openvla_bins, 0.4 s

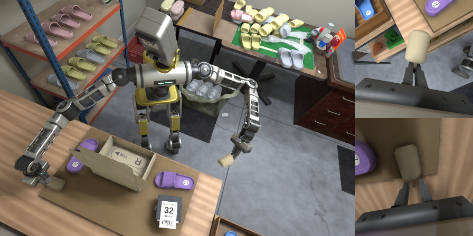R -667 305 1006, -19 54 82, -28 78 -57, 26. L 307 211 1102, -33 82 46, -51 -57 65, 7. Base. Camera 1912, 11 -56 -82

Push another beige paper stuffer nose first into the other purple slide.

126 136 140 129 127 129 60 128 128 128 128 128 128 0 128 128 128
